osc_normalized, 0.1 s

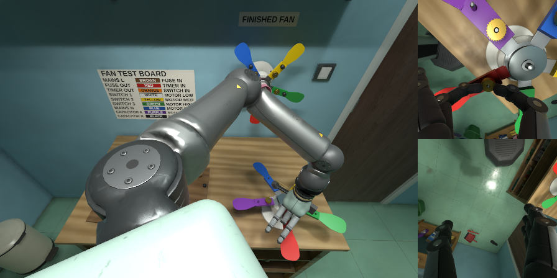R 521 -272 452, 0 0 -100, 0 100 0, 126, tips 0 -75 145, 23 74 147, 0 74 147, -23 74 147. L 485 220 117, -5 -1 -100, 96 29 -5, 16, tips 0 19 129, 23 -103 128, 0 -15 130, -23 -103 128. Base. Head 64 42. Camera 92 74 783, 32 66 -67, 90 -44 0

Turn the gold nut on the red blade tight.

[0.000, 0.000, 0.000, 0.000, 0.000, 0.000, -1.00, 0.000, 0.000, 0.000, 0.000, 0.000, 0.000, 0.000, 0.000, 0.000, 0.000, 0.000, 0.000, 0.001, 0.006, 0.006, 0.006, 0.003, -0.325, 0.98, 0.000, 0.000, 0.000, 0.000, 0.000, 0.000, 0.000, 0.000, 0.000, 0.000, 0.000, 0.000, 0.000, 0.000, 0.000, 0.000, 0.000]
